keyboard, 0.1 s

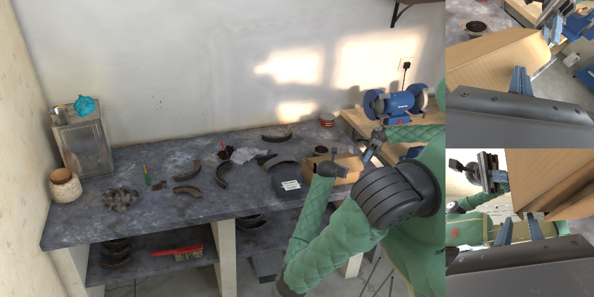R 645 1069 1405, -60 26 -76, -7 93 37, 30. L 518 1063 1355, 52 50 69, 80 0 -60, 0. Base. Camera 1209, -2 57 82, 100 4 0

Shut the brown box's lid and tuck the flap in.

R> a5 f2 s5 L> z5
